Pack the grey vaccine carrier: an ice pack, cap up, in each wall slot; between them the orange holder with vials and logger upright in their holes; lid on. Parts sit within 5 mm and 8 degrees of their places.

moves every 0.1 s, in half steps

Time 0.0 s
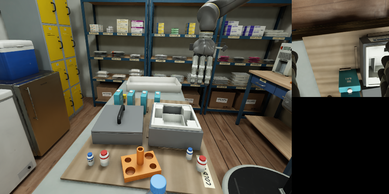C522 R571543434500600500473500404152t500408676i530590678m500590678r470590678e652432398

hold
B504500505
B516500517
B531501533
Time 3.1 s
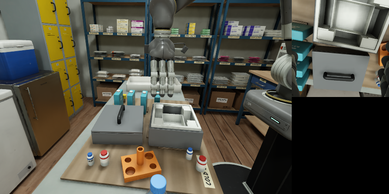C522 R517543398500600500504500400152t500408676i530590678m500590678r470590678e606432389

R499494507500514500500t500509500i500491500m500491500r500491500
R499490516500528500500t500512500i500488500m500488500r500488500
R500484529500548500500t500510499i500489499m500489499r500489499
R502478537500564500500t500508499i500490499m500490499r500490499
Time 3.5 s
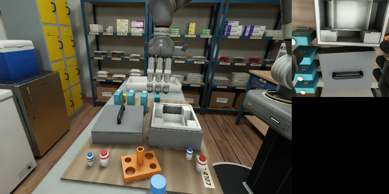C522 R517541402500600500482500402136t500419676i530578678m500578678r470578678e607431389

R502478541500572500500t500507500i500489500m500489500r500489500
R501482544500576500500t500507500i500488500m500488500r500488500
R501486544500578500500t500507500i500488500m500488500r500488500
R501490544500578500500t500508499i500488500m500488500r500488500
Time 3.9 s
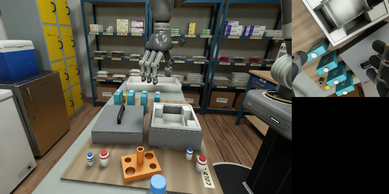C522 R518536411500600500430500428113t500427676i530564678m500564678r470564678e607431390

R501494544500578500500t500508499i500488500m500488500r500488500
R501500544500576500500t500509499i500488500m500488500r500488500
R501504544500574500500t500510500i500489500m500489500r500489500
R502506541500570500500t500511500i500495500m500495500r500495500
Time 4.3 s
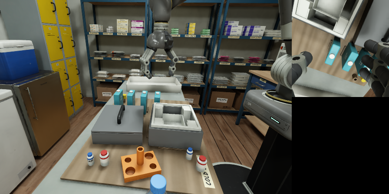C522 R518536420500600500404500473092t500435676i530551678m500551678r470551678e605432391

R501506530500554500500t500511500i500496500m500496500r500496500
R501506520502534499500t500511500i500498500m500498500r500498500
R501504511502516499500t500501500i500498500m500498500r500498500
Rt500508500i500494500m500494500r500494500
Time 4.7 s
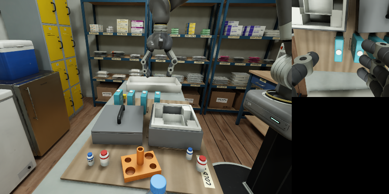C522 R518537426500600500400500509075t500447676i530546678m500546678r470546678e603433392

Rt500501500i500499500m500499500r500499500
Rt500510499i500496499m500496499r500496499
R500502500500500500500t500504500i500496500m500496500r500496500
R502518508501500502500t500511500i500489500m500489500r500489500
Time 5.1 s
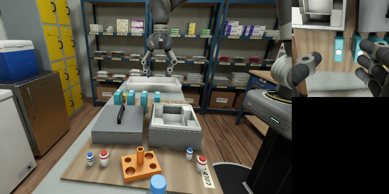C522 R518537426500600500400500510064t500454675i530541678m500541678r470541678e603433392

R503540521t500512500
R507566537499502503500t500511500i500495500m500495500r500495500
R506582546500502504500t500505500i500497500m500497500r500497500
R507572539500500504500t500501500i500499500m500499500r500499500
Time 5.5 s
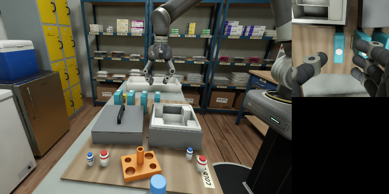C522 R519551433498600500401498511045t500464676i530533678m500533678r470533678e599435395

R506548526500500504500t500504499i500497500m500497500r500497500
R504522513t500502500i500499500m500499500r500499500
Rt500505499i500498500m500498500r500498500
R500500500t500500501i500501500m500501500r500501500
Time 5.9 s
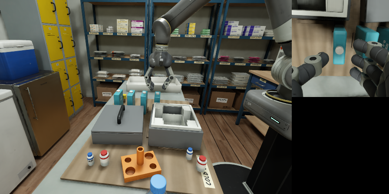C522 R520558437497600500401497511041t500466675i530531678m500531678r470531678e597437397

hold
R500504500i500501500m500501500r500501500
R499516498
R501530497502500499500t500505500i500496500m500496500r500496500
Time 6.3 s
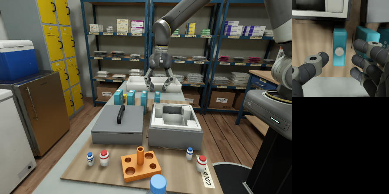C522 R520560437497600500401497511042t500466676i530531678m500531678r470531678e596437398

R501544497
R500548500t500506499i500496500m500496500r500496500
R500540500t500506499i500496500m500496500r500496500
R500528500t500505500i500496500m500496500r500496500
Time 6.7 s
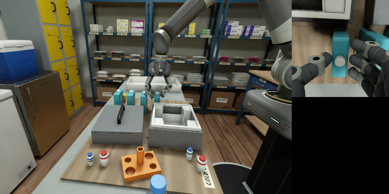C522 R520570437497600501401497510030t500473676i530526678m500526678r470526678e591440399

R500514500t500504500i500496500m500496500r500496500
Rt500498500i500496500m500496500r500496500
Rt500500501i500501500m500501500r500501500
Rt500508498i500498499m500498499r500498499
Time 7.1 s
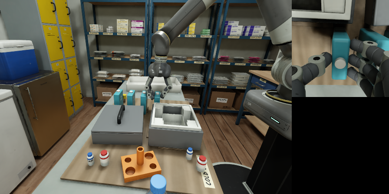C522 R520570437497600501401497510027t500474676i530524678m500524678r470524678e590440399

Rt500516495i500495498m500495498r500495498
R500498500t500520492i500491497m500491497r500491497
R500482500t500518493
R500458500i500490497m500490497r500490497
R500426500
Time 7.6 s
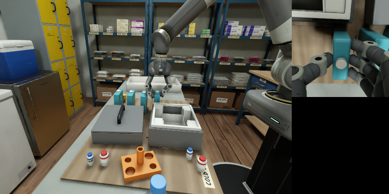C522 R520567437497600501401497511025t500476675i530524678m500524678r470524678e592439398

R502400499
R501384493500494500500
R503380479500484500500
R509404445499462498500
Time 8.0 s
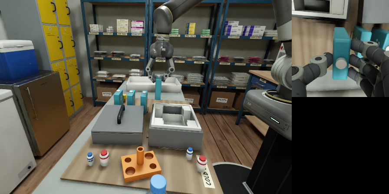C522 R520543434496600501400496505024t500476675i530524678m500524677r470524677e604433394

R517434414499442498500
R519470396499430498500
R521494390500426500500
R521506390499424498500
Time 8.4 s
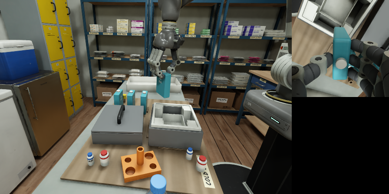C522 R524536413496600499410496456024t500476675i530524678m500524677r470524677e615429388

R521506390499424498500
R519506391500424500500
R520506393498426501500
R521508395497428499500
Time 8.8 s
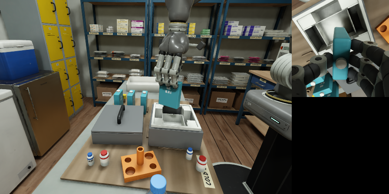C522 R529538388498600498451497413024t500476675i530524677m500524677r470524677e620428384

R518512403499432498500
R515518429499450498500
R510522455499470498500
R504512480498486501500
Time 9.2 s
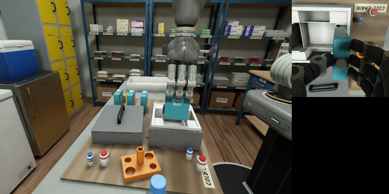C522 R532542372500600497488497401024t500476675i530524677m500524677r470524677e620428382

hold
hold
hold
R501508502
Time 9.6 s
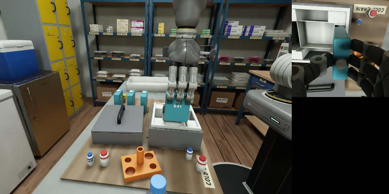C522 R532543371499600497490496401024t500476675i530524677m500524677r470524677e620428382

R501516502498502501500
R501520502
R501520502
R500522500
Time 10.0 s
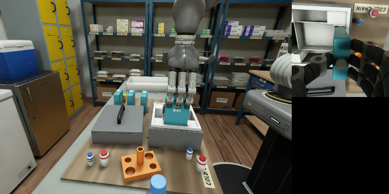C522 R532548372499600496489496401024t500476675i530524678m500524677r470524677e618428382

R500528500
R502542499
R500554500
R500556500498500501500
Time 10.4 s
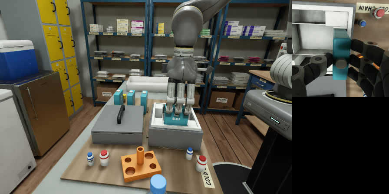C522 R532557371499600496489496401024t500476675i530524677m500524677r470524677e612430382

R501554502t500513495i500493498m500492498r500492498
R501540502t500505498i500497499m500497499r500497499
R500522500t500499500i500501500m500501500r500501500
R502512499t500499500i500502500m500502500
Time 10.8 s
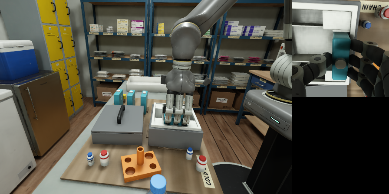C522 R532566372499600495489495401026t500474675i530524677m500524677r470524677e606431383

hold
Rr500501500
hold
Ri500499500m500499500
